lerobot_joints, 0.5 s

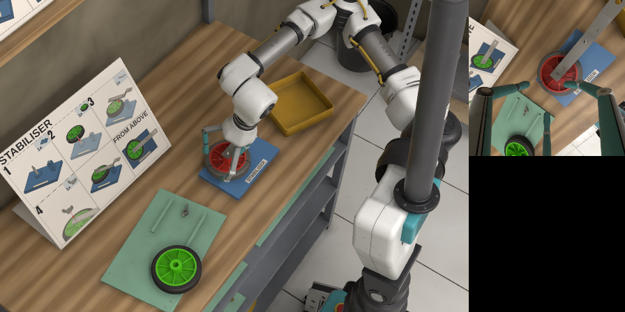R joints 110 35 -94 115 -95 82 74, 502 -24 907, 29 6 -96, -95 -12 -29, 83, tips 0 -48 199, 42 24 200, -42 24 200. Torso joints 251. Camera -55 762 2287, 32 -48 -82, -83 -55 0
{"j1.pos": 110.1, "j2.pos": 34.5, "j3.pos": -94.2, "j4.pos": 115.2, "j5.pos": -95.4, "j6.pos": 82.3, "j7.pos": 74.2, "grip.pos": 48, "thumb_x.pos": 0.0, "thumb_y.pos": -48.2, "thumb_z.pos": 199.3, "index_x.pos": 41.7, "index_y.pos": 23.9, "index_z.pos": 199.7, "middle_x.pos": -41.6, "middle_y.pos": 24.2, "middle_z.pos": 199.7, "t1.pos": 250.6}

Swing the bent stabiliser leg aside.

{"j1.pos": 113.6, "j2.pos": 52.4, "j3.pos": -93.4, "j4.pos": 130.9, "j5.pos": -101.6, "j6.pos": 81.0, "j7.pos": 82.4, "grip.pos": 48, "thumb_x.pos": 0.0, "thumb_y.pos": -48.4, "thumb_z.pos": 199.3, "index_x.pos": 42.0, "index_y.pos": 24.2, "index_z.pos": 199.7, "middle_x.pos": -41.5, "middle_y.pos": 23.9, "middle_z.pos": 199.6, "t1.pos": 251.7}
